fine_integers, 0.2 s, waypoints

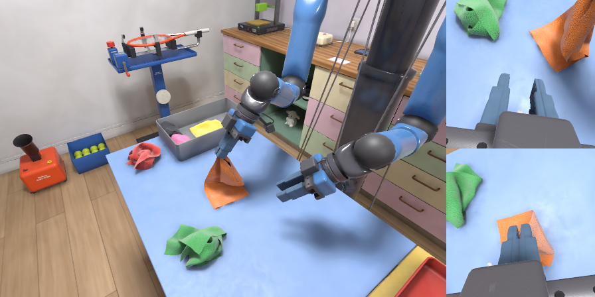R 557 -67 160, 55 -13 -82, -23 -97 -1, 3. L 497 127 133, 54 -52 -66, -69 -72 0, 28. Base. Camera 850 402 607, -42 -66 -62, -83 56 -3
55695,-6743,15965,29203,-3429,9093,294,49713,12690,13268,24288,-9693,10941,2756,0,0,0

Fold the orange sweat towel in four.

56485,-8533,14160,29313,-3839,8505,30,49720,12685,13263,24289,-9694,10940,2756,-4,-5,1
